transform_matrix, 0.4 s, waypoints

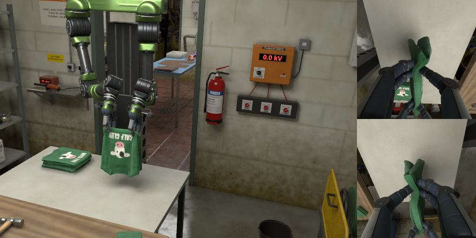R 457 160 1125, 0 5 -100, -100 3 0, 3, tips 0 -13 145, 12 7 146, -12 7 146. L 461 293 1126, -1 -8 -100, 100 -8 0, 3, tips 0 12 145, 12 -8 146, -12 -8 146. Base. Camera 1927 909 1768, -91 -24 -33, -27 96 4
right matrix: -0.030 -1.000 -0.001 0.457 -0.998 0.029 0.046 0.160 -0.046 0.003 -0.999 1.125; gripper: 0.003; thumb: 0.000 -0.013 0.145; index: 0.012 0.007 0.146; middle: -0.012 0.007 0.146
left matrix: 0.078 0.997 -0.006 0.461 0.994 -0.079 -0.080 0.293 -0.080 0.001 -0.997 1.126; gripper: 0.003; thumb: 0.000 0.012 0.145; index: 0.012 -0.008 0.146; middle: -0.012 -0.008 0.146
base: 0.000 0.000 0.000

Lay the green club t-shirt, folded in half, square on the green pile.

right matrix: -0.030 -1.000 -0.001 0.457 -0.998 0.030 0.046 0.158 -0.046 0.002 -0.999 1.126; gripper: 0.000; thumb: 0.000 0.012 0.131; index: 0.012 -0.013 0.136; middle: -0.012 -0.013 0.136
left matrix: 0.079 0.997 -0.005 0.460 0.994 -0.079 -0.080 0.291 -0.081 0.001 -0.997 1.126; gripper: 0.000; thumb: 0.000 -0.012 0.132; index: 0.012 0.012 0.137; middle: -0.012 0.011 0.137
base: 0.000 0.009 -0.021
